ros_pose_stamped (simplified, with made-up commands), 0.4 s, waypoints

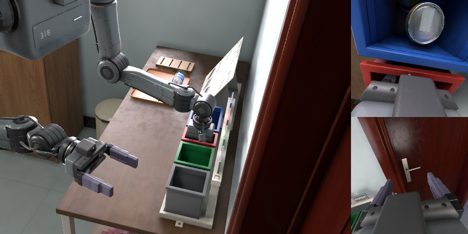R 438 -246 1168, 100 0 -4, 0 -100 0, 94. L 442 278 851, 0 0 -100, 97 24 0, 48. Base. Camera 775 -765 1797, -31 74 -59, 89 44 9
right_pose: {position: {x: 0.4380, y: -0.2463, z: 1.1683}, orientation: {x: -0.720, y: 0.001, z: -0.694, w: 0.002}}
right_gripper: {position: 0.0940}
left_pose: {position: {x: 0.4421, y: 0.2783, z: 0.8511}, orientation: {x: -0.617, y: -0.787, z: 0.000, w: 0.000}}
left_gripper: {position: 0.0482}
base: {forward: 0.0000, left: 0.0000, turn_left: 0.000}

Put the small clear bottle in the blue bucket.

left_pose: {position: {x: 0.4421, y: 0.2783, z: 0.8533}, orientation: {x: -0.617, y: -0.787, z: 0.000, w: 0.001}}
left_gripper: {position: 0.0632}
base: {forward: -0.0001, left: -0.0003, turn_left: 0.000}
